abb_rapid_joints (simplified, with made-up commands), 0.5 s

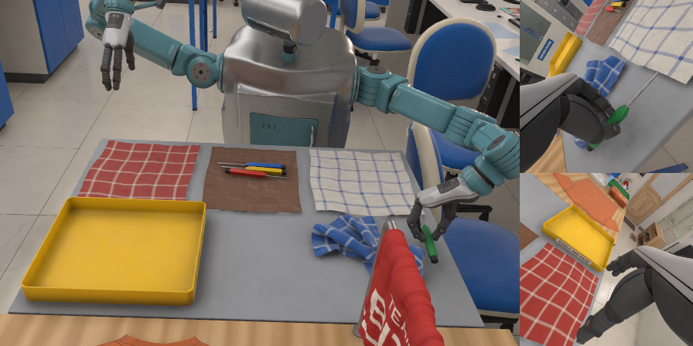R joints 39 108 35 115 -69 93 -145, 442 -371 232, 0 0 -100, 100 0 0, 96, tips 15 -12 123, 21 106 124, 4 106 125. L joints 113 50 -66 61 112 -95 -76, 656 339 43, 13 2 -99, 0 100 2, 12, tips 15 -32 124, 21 -60 126, 4 -59 125. Torso joints 54. Base. Camera 1446 62 685, -82 -8 -56, -13 99 5
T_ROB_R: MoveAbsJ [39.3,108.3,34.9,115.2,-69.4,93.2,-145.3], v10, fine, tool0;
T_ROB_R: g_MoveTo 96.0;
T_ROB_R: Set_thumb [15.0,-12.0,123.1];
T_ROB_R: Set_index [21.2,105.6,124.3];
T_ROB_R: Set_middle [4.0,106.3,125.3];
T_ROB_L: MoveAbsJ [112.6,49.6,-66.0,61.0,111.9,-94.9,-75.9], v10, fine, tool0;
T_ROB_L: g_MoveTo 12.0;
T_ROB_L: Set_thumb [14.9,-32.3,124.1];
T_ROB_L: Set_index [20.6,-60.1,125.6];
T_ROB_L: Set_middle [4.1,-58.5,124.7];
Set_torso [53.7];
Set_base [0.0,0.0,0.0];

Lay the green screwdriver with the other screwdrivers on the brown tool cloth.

T_ROB_R: MoveAbsJ [39.3,108.3,34.9,115.3,-69.5,93.2,-145.3], v10, fine, tool0;
T_ROB_L: MoveAbsJ [108.7,65.0,-62.8,90.9,114.6,-86.2,-58.4], v300, fine, tool0;
T_ROB_L: g_MoveTo 0.2;
T_ROB_L: Set_thumb [16.1,-44.8,120.4];
T_ROB_L: Set_index [20.2,-51.8,123.0];
T_ROB_L: Set_middle [4.3,-54.9,123.1];
Set_base [-0.1,0.2,0.0];
